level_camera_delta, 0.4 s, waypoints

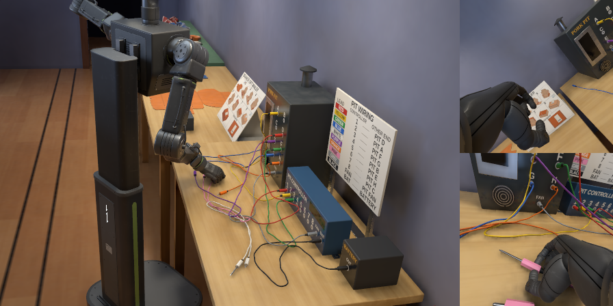R -3 996 1882, 15 86 48, 96 0 -29, 4, tips 15 26 90, 15 48 92, 5 37 57, -8 34 51, -18 33 47. L -217 641 2287, 33 94 7, -92 34 -21, 13, tips 14 -22 90, 14 -58 92, 5 -37 62, -8 -34 55, -18 -33 50. Base. Camera 994, 2 42 91, 100 -5 0

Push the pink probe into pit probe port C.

R502473496509506510496t501508497i502492496m500500498r500501498l501501497 L500500500500500500501t500500500i500500500m500500500r500500500l500500500 B500500500
